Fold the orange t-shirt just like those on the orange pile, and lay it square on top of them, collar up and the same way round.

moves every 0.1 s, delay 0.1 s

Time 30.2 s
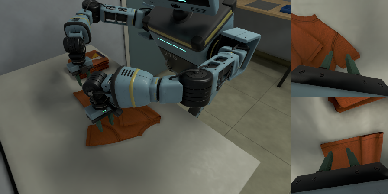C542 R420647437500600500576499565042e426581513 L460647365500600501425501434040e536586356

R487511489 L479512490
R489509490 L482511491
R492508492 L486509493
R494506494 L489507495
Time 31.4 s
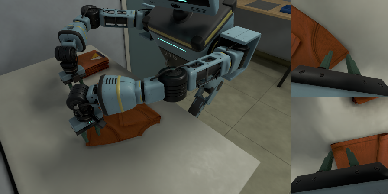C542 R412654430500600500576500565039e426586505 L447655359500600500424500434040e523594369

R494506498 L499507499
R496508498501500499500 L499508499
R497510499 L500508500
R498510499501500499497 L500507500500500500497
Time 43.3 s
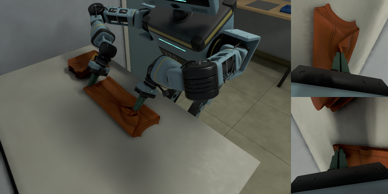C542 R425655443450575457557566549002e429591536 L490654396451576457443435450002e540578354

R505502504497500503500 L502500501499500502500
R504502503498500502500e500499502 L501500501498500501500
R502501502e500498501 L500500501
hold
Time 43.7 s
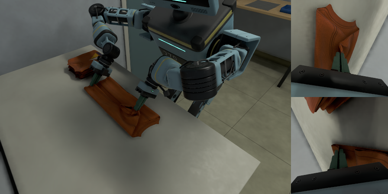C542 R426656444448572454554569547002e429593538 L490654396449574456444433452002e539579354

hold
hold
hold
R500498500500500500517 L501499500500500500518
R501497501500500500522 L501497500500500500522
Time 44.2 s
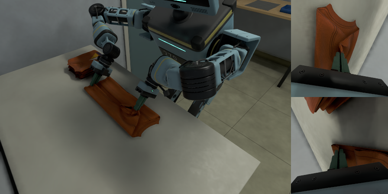C542 R426656444448572454555569547002e429593538 L490654396449574456444433452002e538579355

R502496502 L502496502
R503497503 L504496504500500500506
R505498504501500499500 L506497505501500499500
R506498505502500498500 L507498506503500498500e501496501
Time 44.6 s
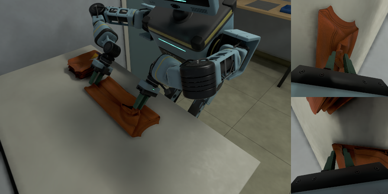C542 R428654445448572455555569547024e429592539 L491652397450574456444433451025e538578355

R507497506503500497500 L509498507504500496500
R508496507504500496503 L510497509504500495500
R509495508505500495500 L510495510505500495500
R509493508505500494500 L511493509505500494504
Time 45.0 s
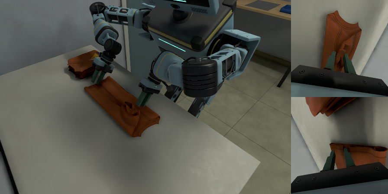C542 R431653448452577458558564551027e430591540 L495651401454579460440439448025e539577355

R508490507505500493500 L510491508505500493500
R507489506505500493504 L508489508506500493504
R505487504506500494500 L506487506506500493500
R503486503506500494500 L505486504506500494500
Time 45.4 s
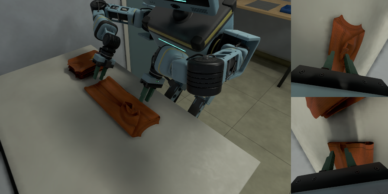C542 R434649451460584464564554555031e431588542 L500647404462587467435450443032e542574353

R502486501505500495500e500487499 L503486502505500495500
R501487501504500495500 L501486501504500495500
R500488500503500496500 L500488501504500496500
R499491500503500497500 L500491500503500497500
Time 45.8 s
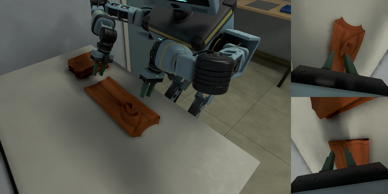C542 R435643452466589470568545559031e431583541 L501640405469591474431460440032e546571351

R499495499 L500495499
hold
hold
hold
L495501497501500499469
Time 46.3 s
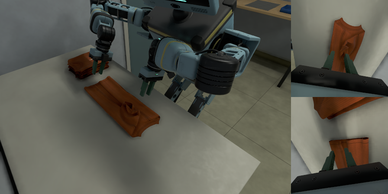C542 R435641452468591472568542560031e431582540 L501639405471593475430462439032e547570351

L491502493502500498500
R500500500 L488504491502500497500e503502497
L486505490502500497500
L485506490503500497500
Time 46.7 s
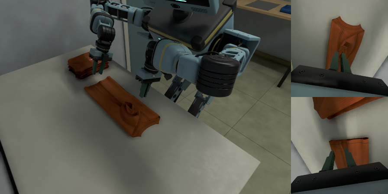C542 R435641452468591472568542560031e431582540 L497640403474594477429465439002e548571350

L485507489504500496500
L486509490504500496500
L487510491504500496500
L489512493504500495500
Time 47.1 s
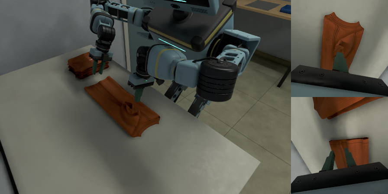C542 R435641452468591472568542559031e431582540 L491643398479596482427473437000e548575348

L490512494504500495500
L493513495504500495500
L495514496504500496500
L497515498504500496500
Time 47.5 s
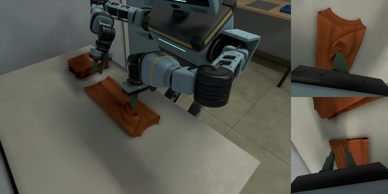C542 R435641452468591472568542559031e431582540 L487648396487598489426482435000e547579348

L498515499503500496500
L499514500503500496500e497506501
L500513500503500497500
L500511500502500498500
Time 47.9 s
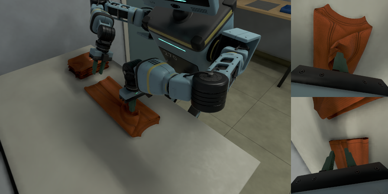C542 R435641452468591472568542560031e431581540 L486654395493600494425491435000e545584348

L501510500502500498500
L501504502
L503501503
L505500505
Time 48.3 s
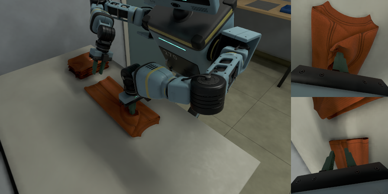C542 R435641452468591472568542560031e431581540 L486658395496600497425495435000e545586348

L507500506
L507500506
L507500507
L507500507
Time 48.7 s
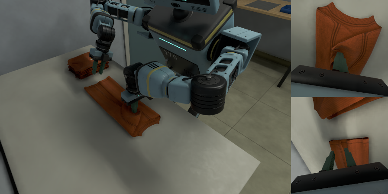C542 R435641452468591472568542559031e431581540 L488658398496600497425495435000e545586348

L507500506
L506500505
L504500504
hold
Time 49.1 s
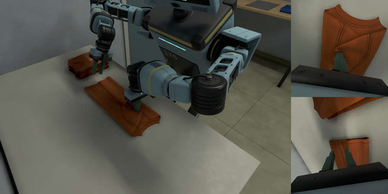C542 R435641452468591472568542559031e431581540 L491658400496600497425494435000e545586348

hold
L500500500
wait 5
L502500502
L504500504
L506499505
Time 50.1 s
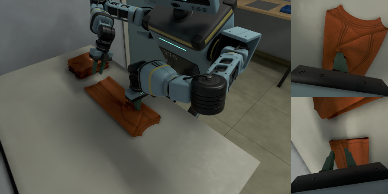C542 R435641452468591472568542559031e431581540 L492658401496600497425495435000e545586348

L507499506
L507499506
L506499507e498495502
L506499507
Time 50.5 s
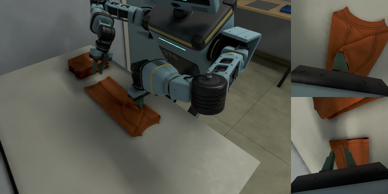C542 R435641452468591472568542559031e431581540 L495658404496600497425494435000e546586348

L507499506
L507497506
L507495506
L506493506
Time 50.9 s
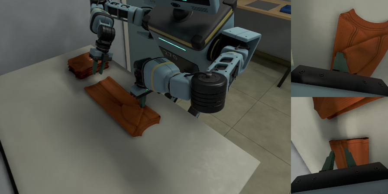C542 R435641452468591472568542559031e431581540 L498657406496600497425494435000e545584348

L506489505
L504484505
L501480505
L498478506
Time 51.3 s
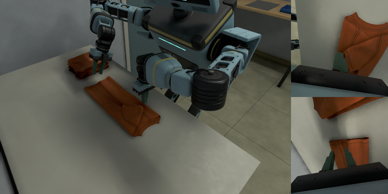C542 R435641452468591472568542559031e431581540 L500652409495600496425494435000e545582349

L496478506
L496482504
L496487503
L498493502
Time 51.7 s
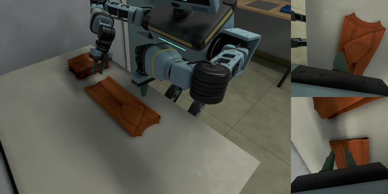C542 R435641452468591472568542559031e431581540 L499643411496600496425494435000e545577350

L499498500
hold
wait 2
R501500499 B500499500
R502500498 B500498500
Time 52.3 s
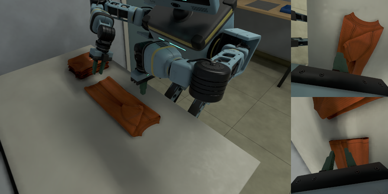C542 R435641452468591472568542559031e431581540 L498641411496600496425494435000e544576351

R502500497 B500496500
R503500497 B500495500
R504500496 B500493500
R506500494 B500492500
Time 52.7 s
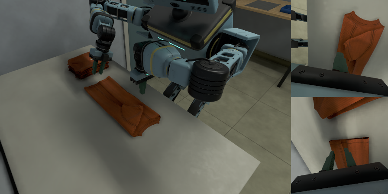C542 R435641452468591472568542559031e429581540 L497641412496600496425494435000e543576352

R506500493 B500491500
R507500492 B500489500
R508500491 B500488500
R508501491 B500487500
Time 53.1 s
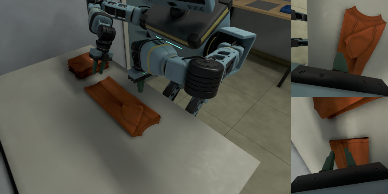C542 R435641451468591472568542560031e425580538 L495641415496600496425494435000e541576355

R509500489 B500486500
R510500488 B500485500
R510500489 B500485500
R510500489e499494482 B500485500
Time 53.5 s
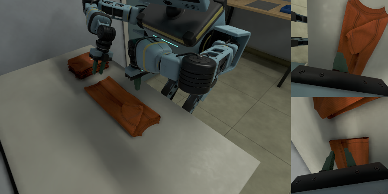C542 R435641451468591472568542560031e420579536 L491641420496600496425494435000e537576359

R510500488 Le500498501 B500484500
R511500487 B500483499
R511499487 B500483499
R511500488 B500483500
